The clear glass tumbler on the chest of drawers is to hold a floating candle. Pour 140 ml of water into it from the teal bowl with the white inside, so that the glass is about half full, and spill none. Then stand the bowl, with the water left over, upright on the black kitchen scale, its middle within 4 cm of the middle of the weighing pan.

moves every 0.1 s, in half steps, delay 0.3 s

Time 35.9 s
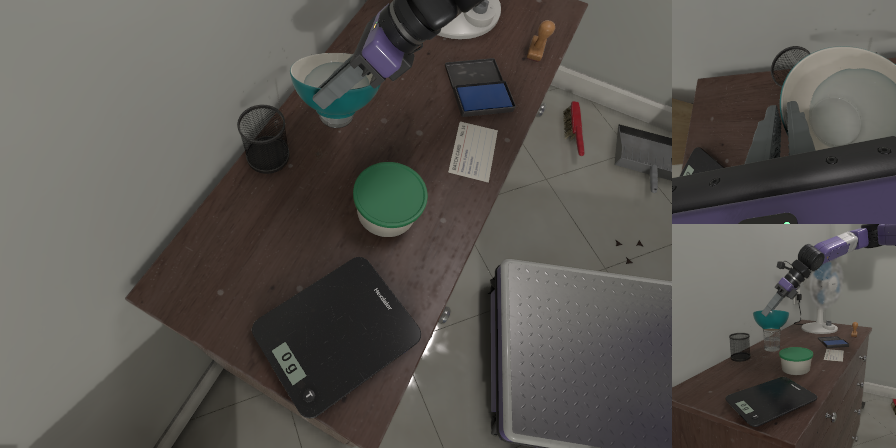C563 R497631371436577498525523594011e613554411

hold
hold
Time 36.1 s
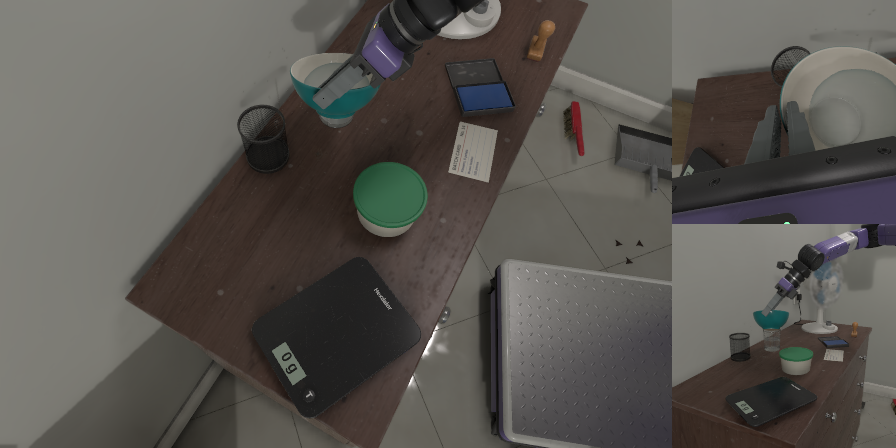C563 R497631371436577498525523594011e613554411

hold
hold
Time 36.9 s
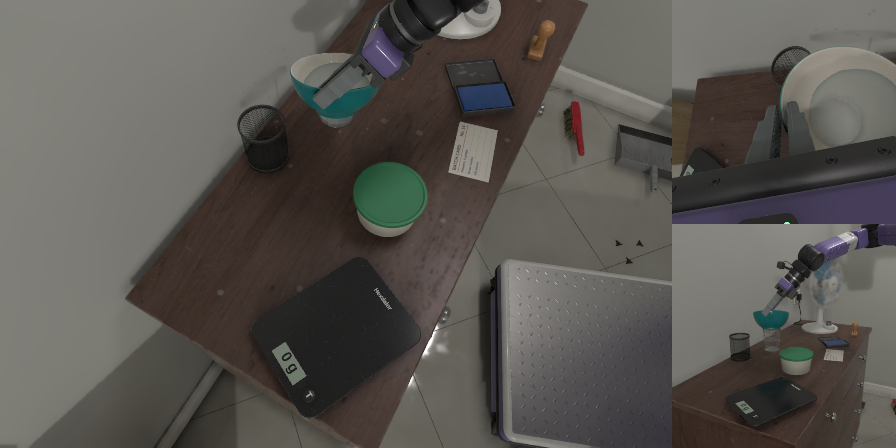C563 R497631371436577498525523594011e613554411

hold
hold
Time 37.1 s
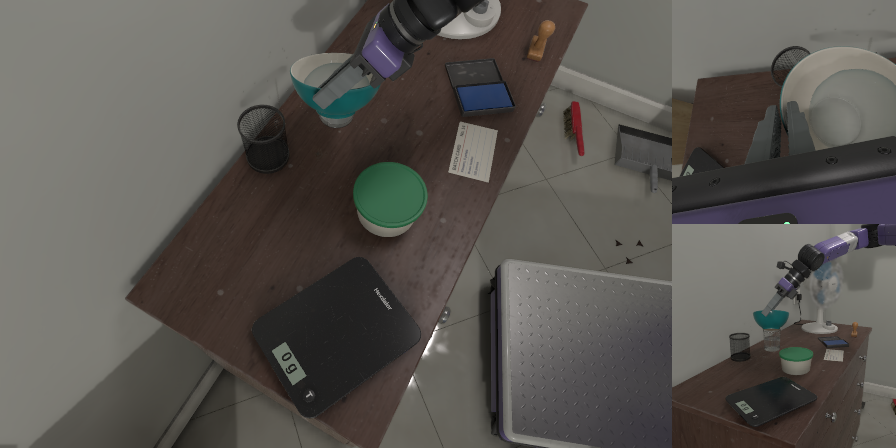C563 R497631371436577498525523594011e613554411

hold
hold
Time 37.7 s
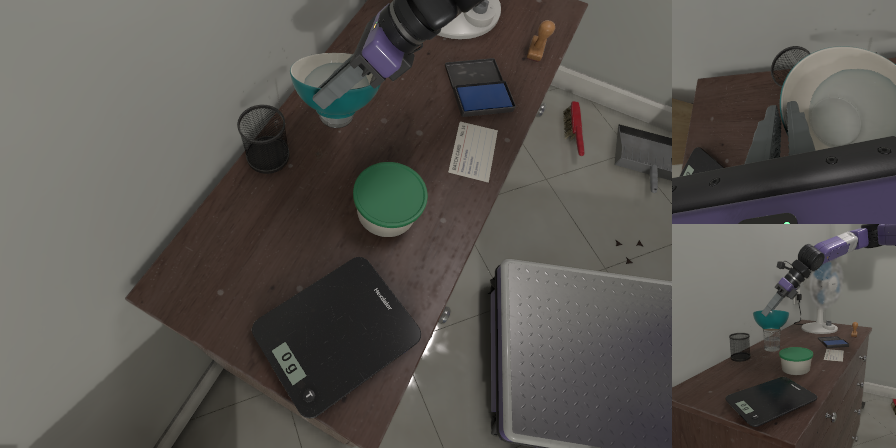C563 R497631371436577498525523594011e613554411

R507494434514498501500
R508496420518496501500e441502477
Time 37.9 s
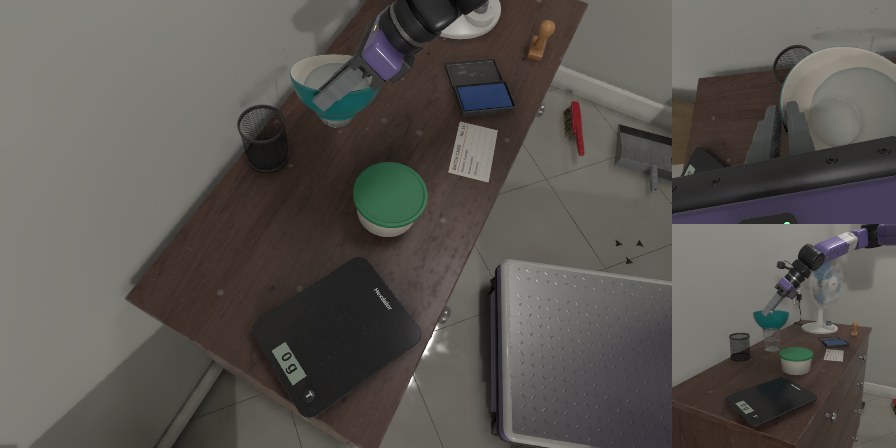C563 R497631369436577498525523594011e612555411

R509498407526494501500e420494466
R511500399532492500500e404496453
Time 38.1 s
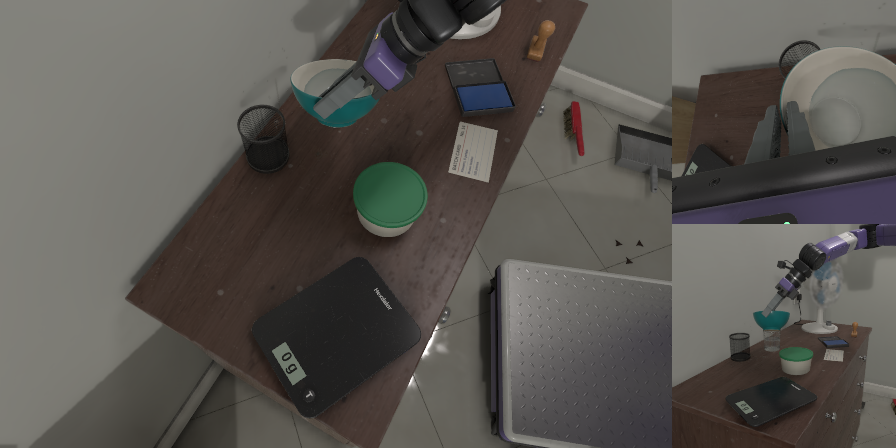C563 R498630365436577500525521594011e609555410

R511504393532488500500e393498435
R509506393530486501500e394494427
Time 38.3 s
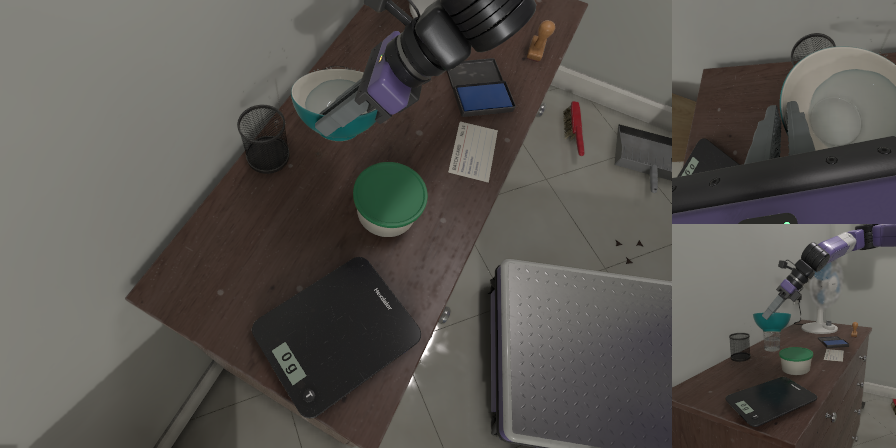C563 R498630356436577504524515596011e603556408

R509508393526486501500e402500425
R511512391518486499500e414510424
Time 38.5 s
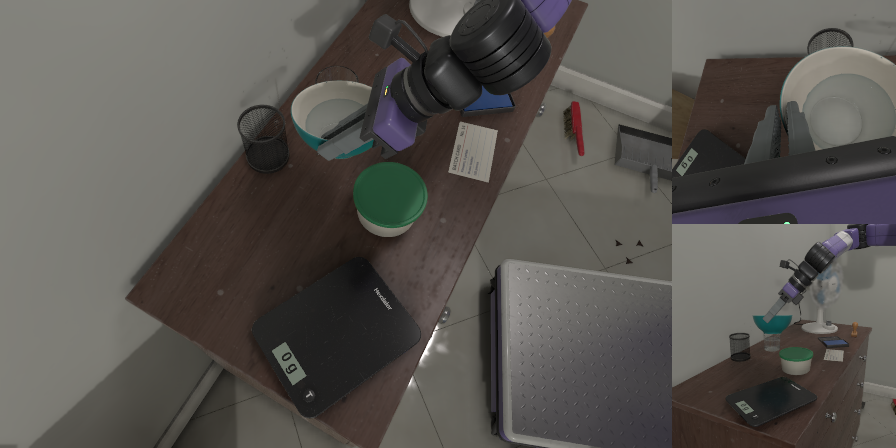C563 R499631345436576511521503598011e593556403

R511518391510486500500e426520424
R511522393504486500500e438528429
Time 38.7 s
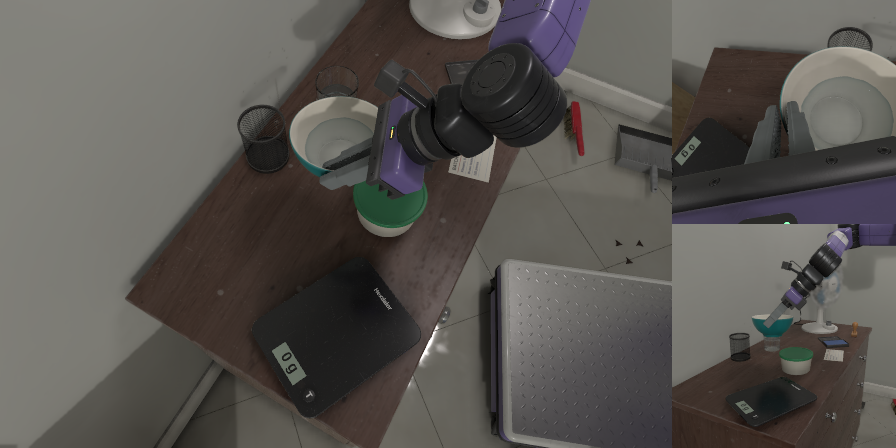C563 R500632334435574516516493598011e581555395

R511524393502488500500
R511528395502490500500e446534421
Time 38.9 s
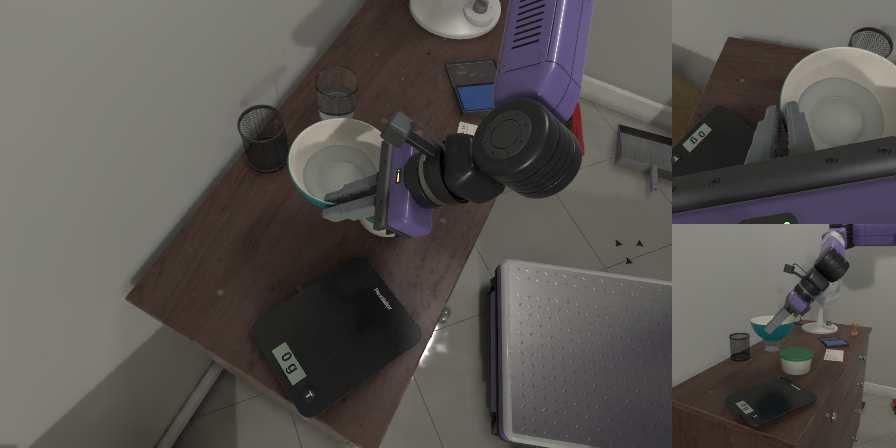C563 R501634322434573518511486598011e572557387

R511540397502492500500e452542420
R509542405502494502500e458542418
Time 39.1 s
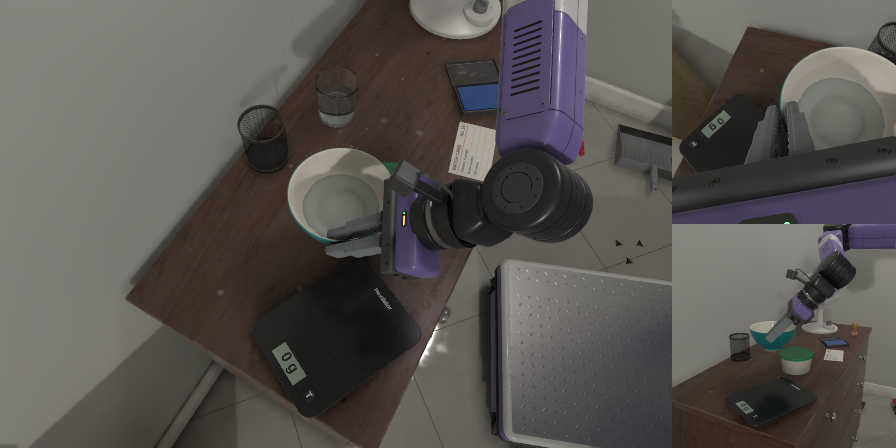C563 R502637310433573515506485599011e565560379

R510546419e466540426
R509548437e477542435
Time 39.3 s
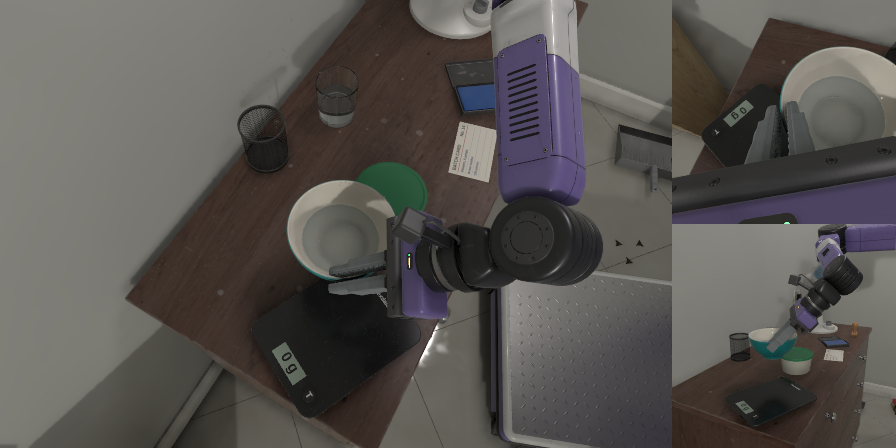C563 R503640298433573513502485599011e559564370

R506544458e488538457
R505538474e495532472
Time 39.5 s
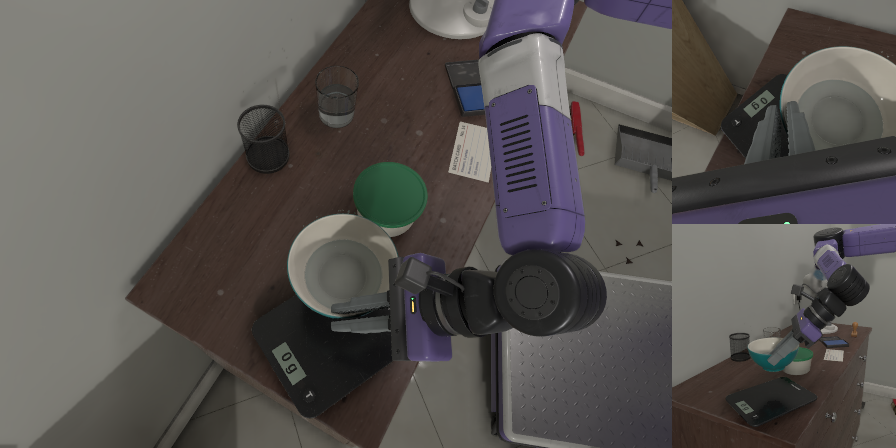C563 R503646288432573511500485599011e554569361

R503530488e497520482
R504522494e497512488
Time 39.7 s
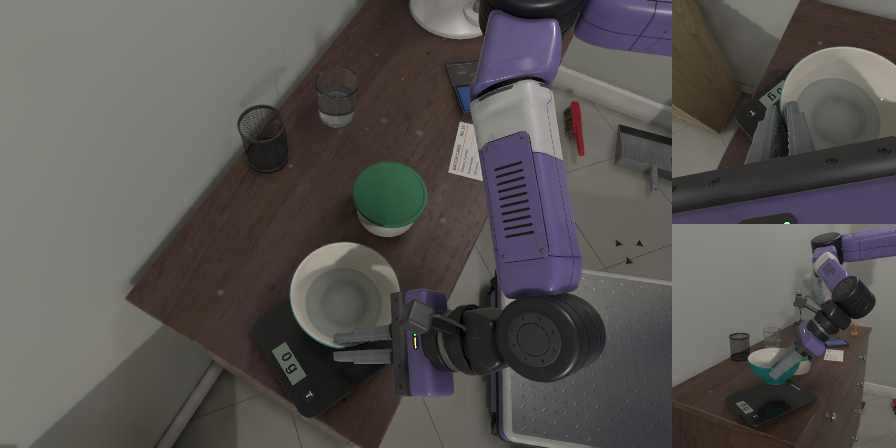C563 R504651281432573511500485599011e552574354

R504514498e500510494
R502508500e500506498
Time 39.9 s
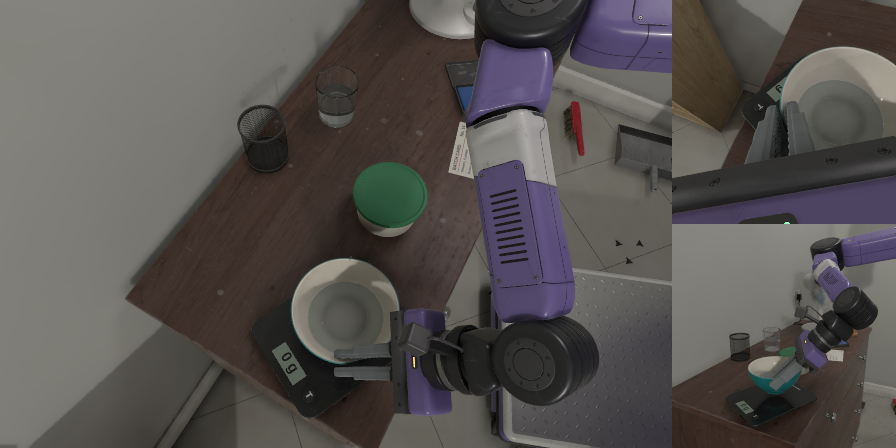C563 R504656278432573511500485599011e551578351

Re498498496
hold
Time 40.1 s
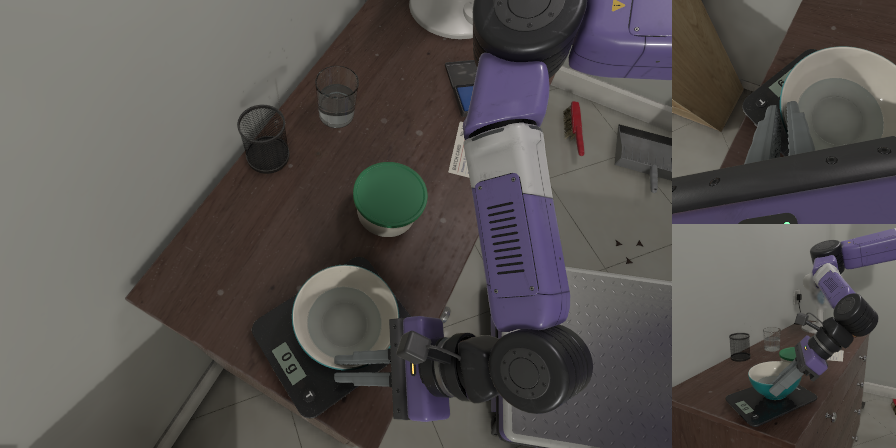C563 R504659277432573511500485599011e551580349

hold
hold
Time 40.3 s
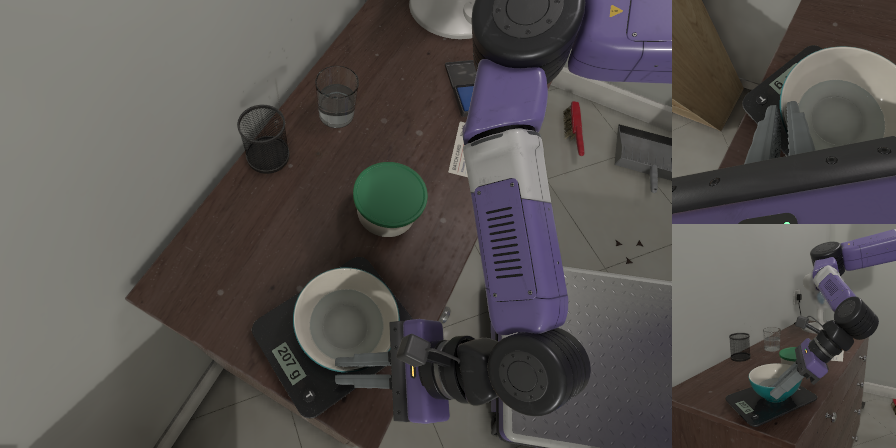C563 R504660276432573511500485599011e551581349

R500502500500500500529
hold
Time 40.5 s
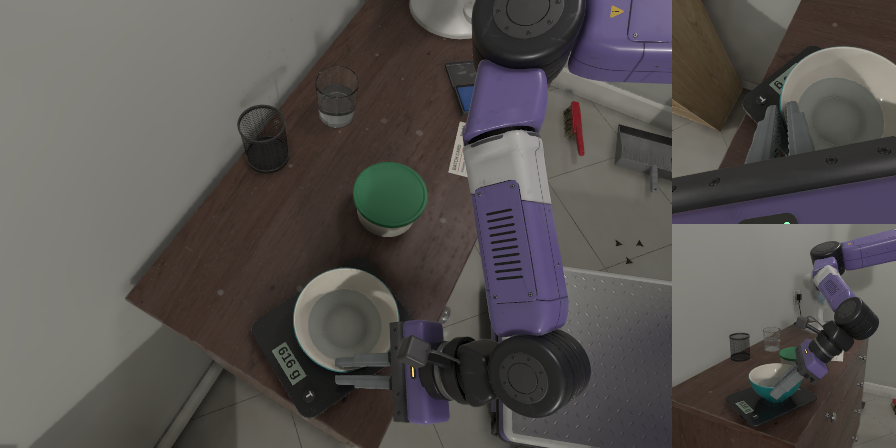C563 R504661276432573511500485599011e551581349

hold
hold
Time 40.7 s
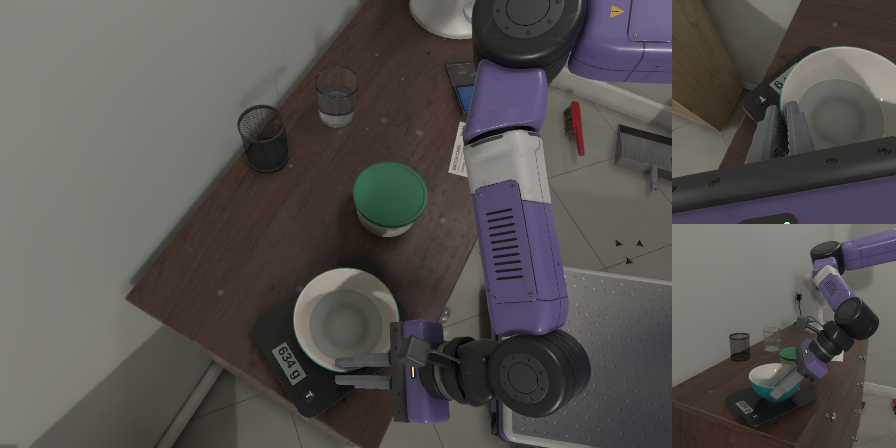C563 R504661276432573511500485599011e551581349

R502496500
hold
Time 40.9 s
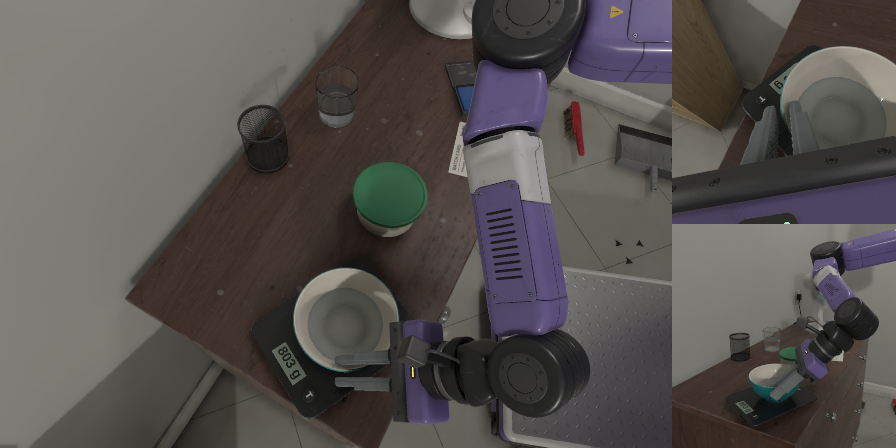C563 R504661276432573511500485599027e551581349

R504492500
R508488500
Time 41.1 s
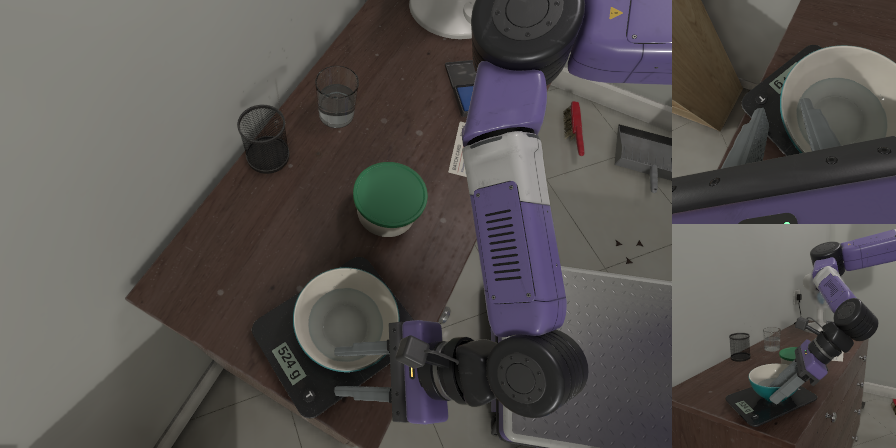C563 R504661276432573511500485599040e551581349

R516478499
R526464499
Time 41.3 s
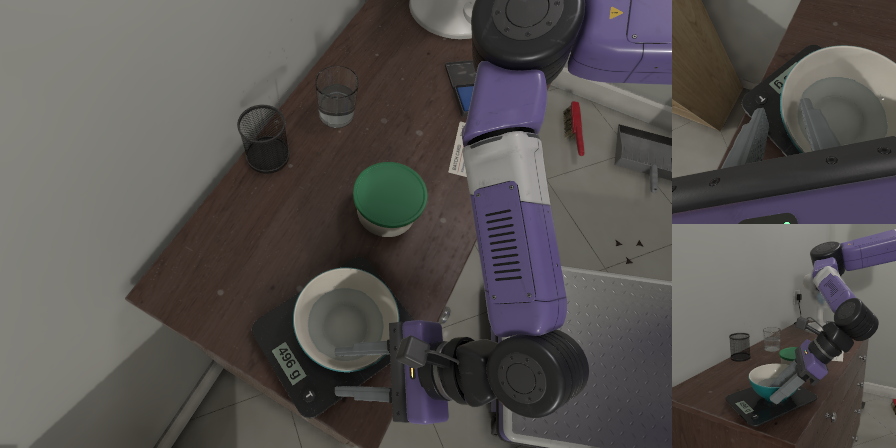C563 R504661276432573511500485599040e551581349

R532446496500500500518
R536430494e494464502
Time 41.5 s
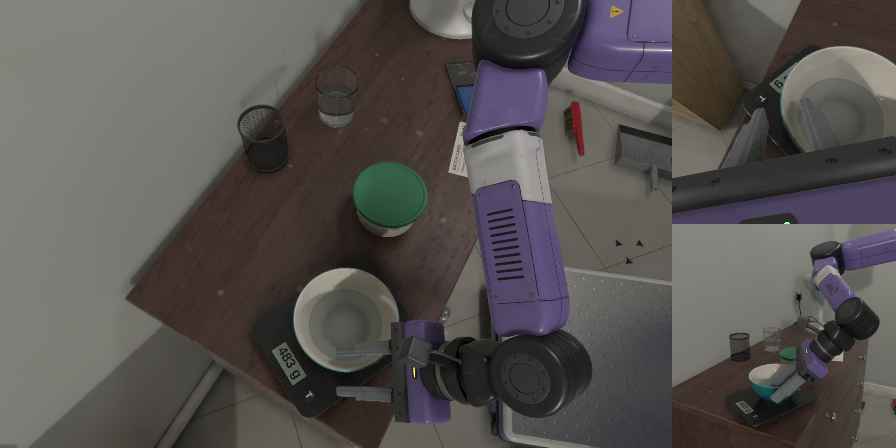C563 R505660276432573511500485599040e551581349

R534420494500500500535e492454500
R532416494
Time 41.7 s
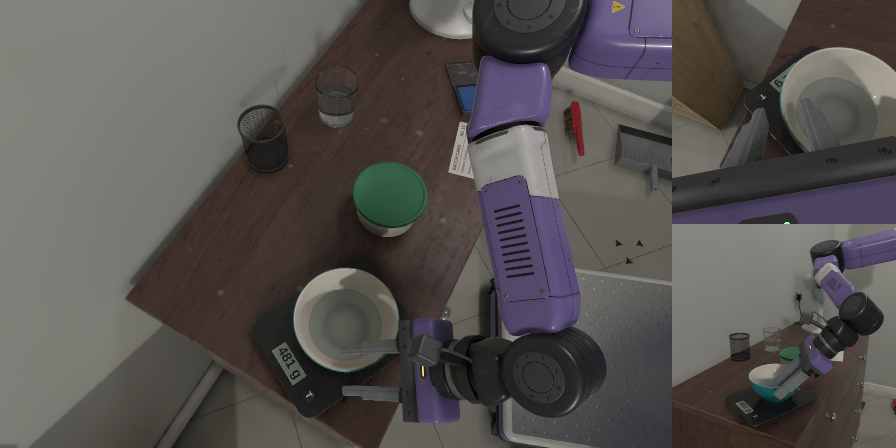C563 R508657276432572511500485599040e551579349

R526422497500500500518e494448500
R518434499e494434496
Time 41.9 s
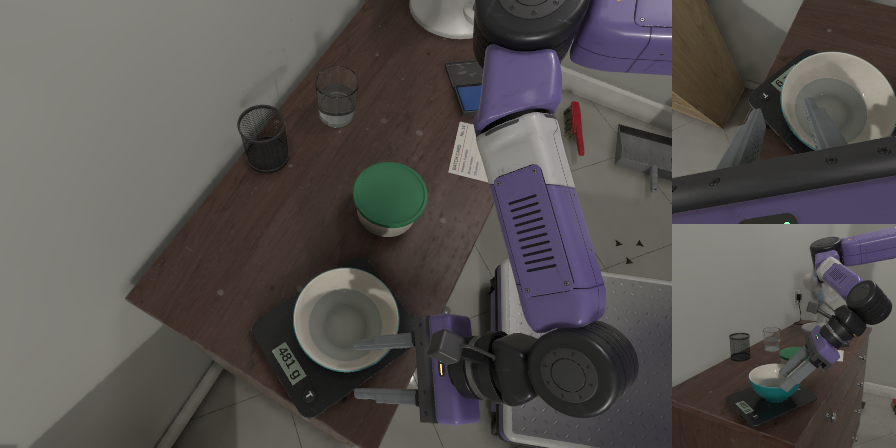C563 R511649276432573511499485599057e550576350

R512450499500500500517e494444492
R510466498e498468494
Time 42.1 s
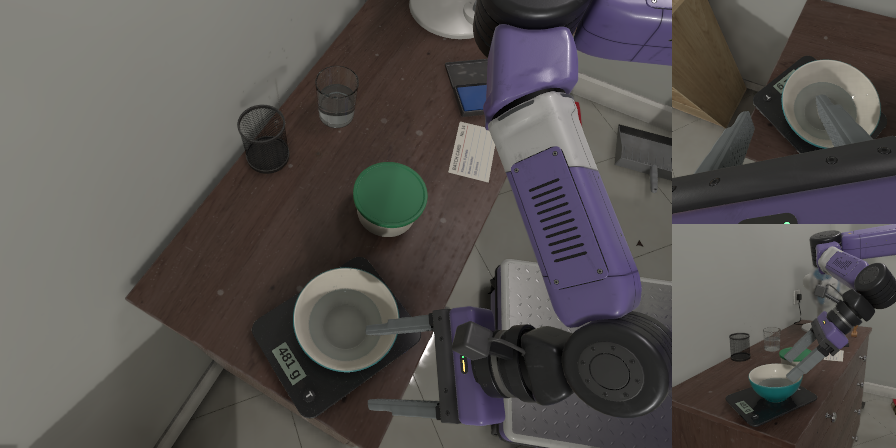C563 R515641275432573510499485599075e550571350

R506480500
hold
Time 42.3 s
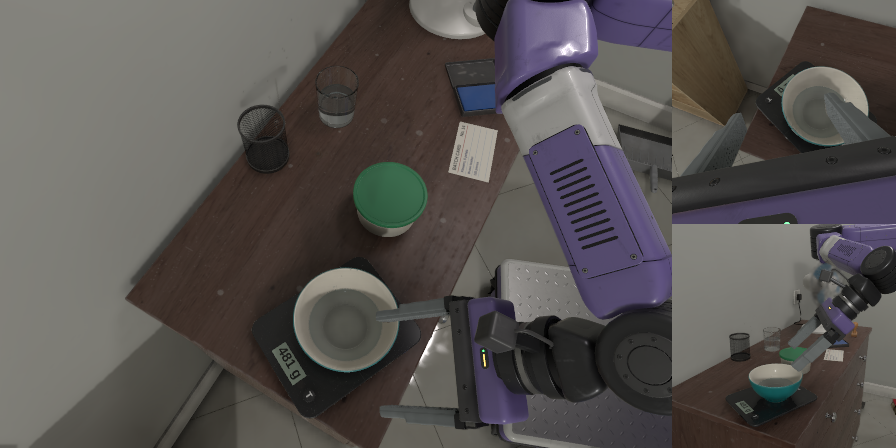C563 R517633275432572510499485599093e549564349

hold
hold
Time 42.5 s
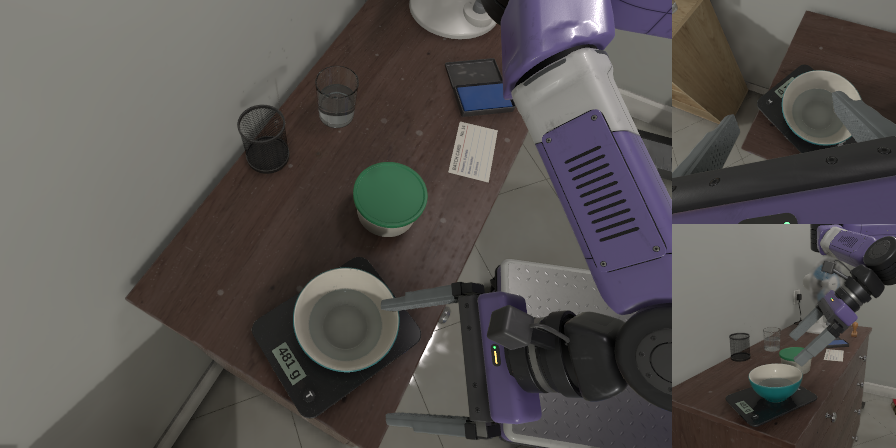C563 R518630275432573510499485599110e549560349

hold
hold
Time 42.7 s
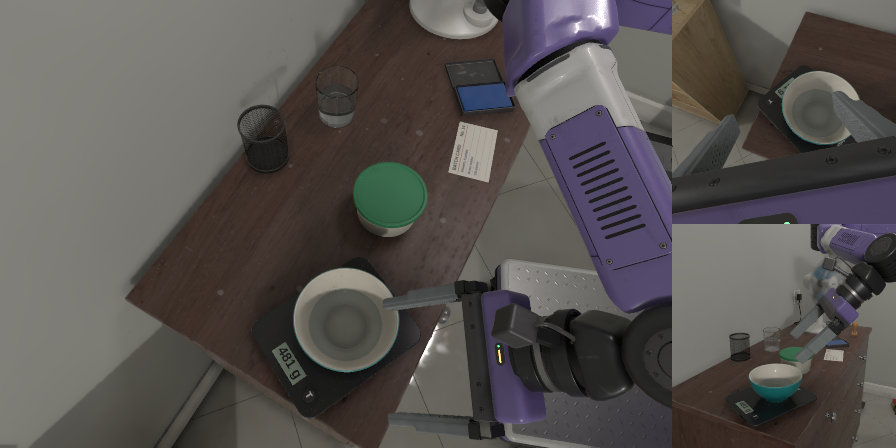C563 R518629275432573510499485599110e549559349

hold
hold
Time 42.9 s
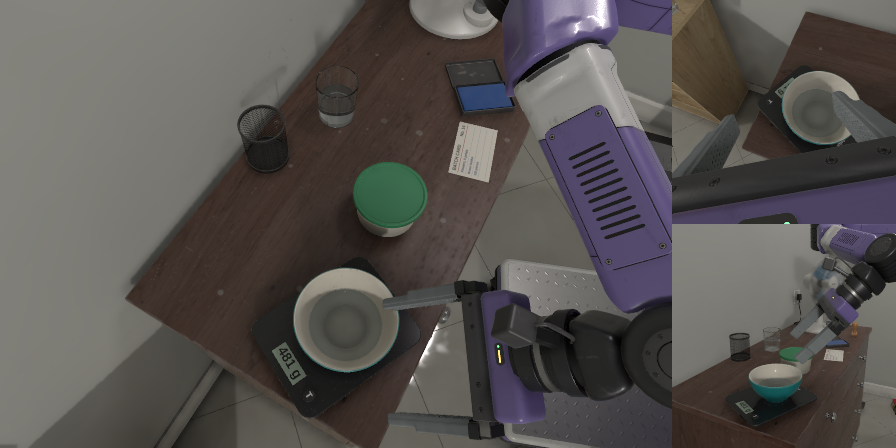C563 R518629275432573510499485599110e549559349

hold
hold
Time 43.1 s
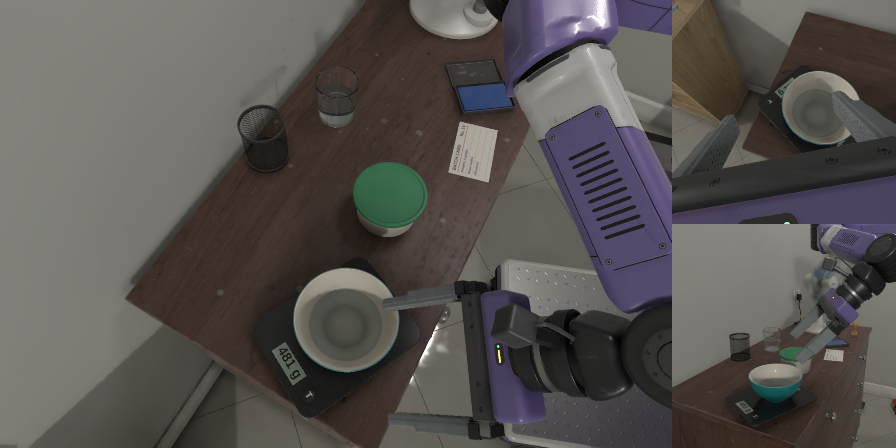C563 R518629275432573510499485599110e549559349

hold
hold
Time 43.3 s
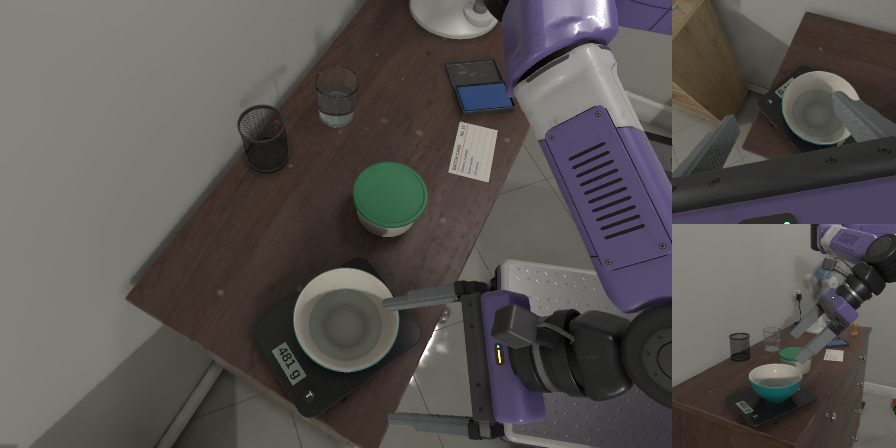C563 R518629275432573510499485599110e549559349

hold
hold
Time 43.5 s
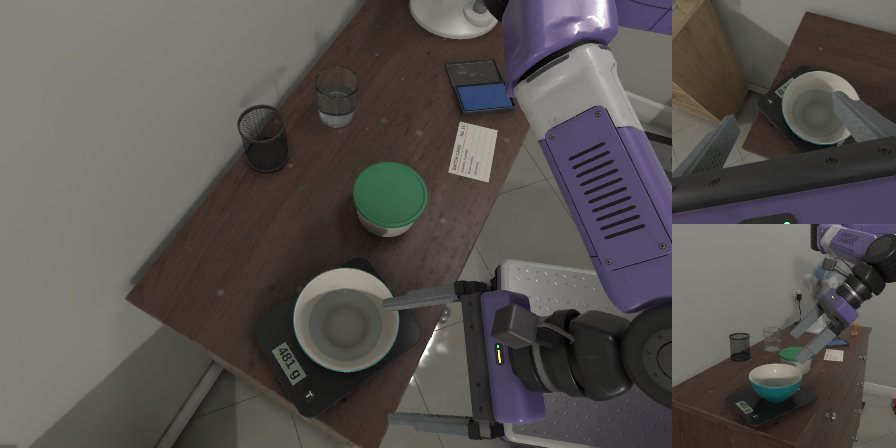C563 R518629275432573510499485599110e549559349

hold
hold
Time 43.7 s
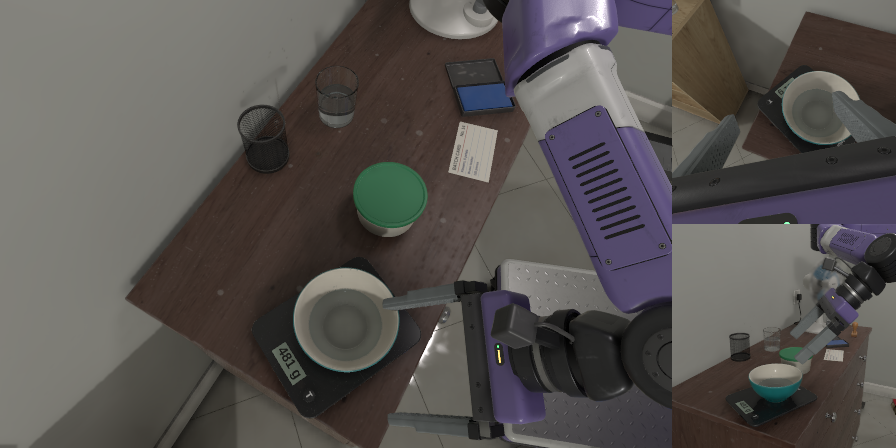C563 R518629275432573510499485599110e549559349

hold
hold
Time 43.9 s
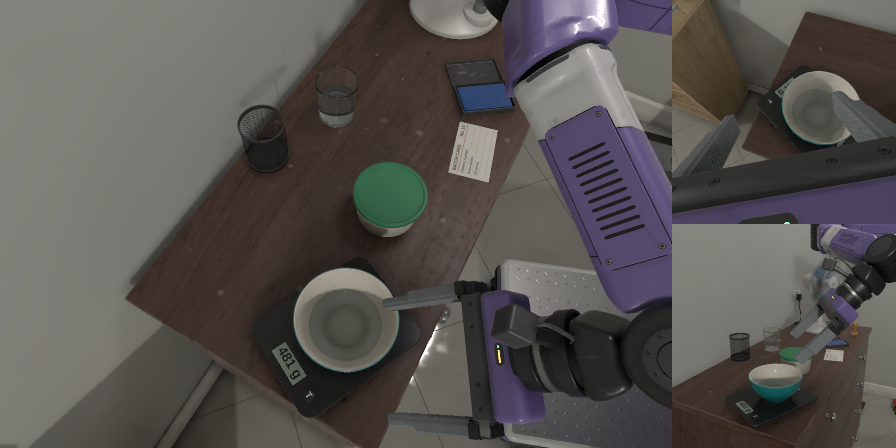C563 R518629275432573510499485599110e549559349

hold
hold
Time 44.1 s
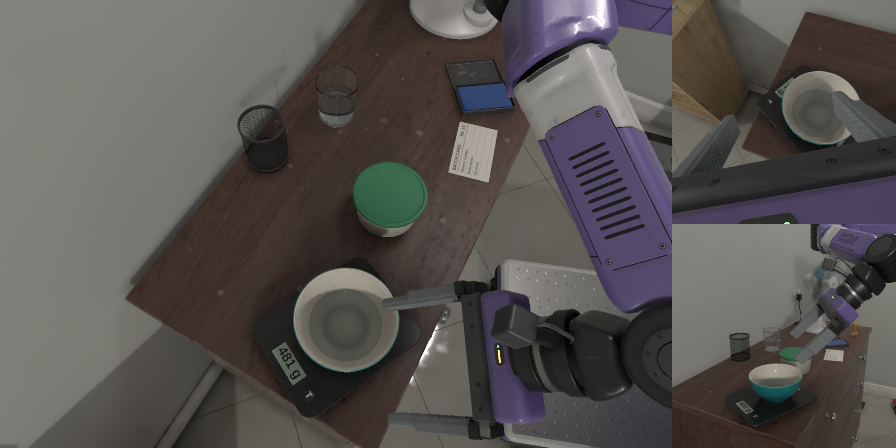C563 R518629275432573510499485599110e549559349

done
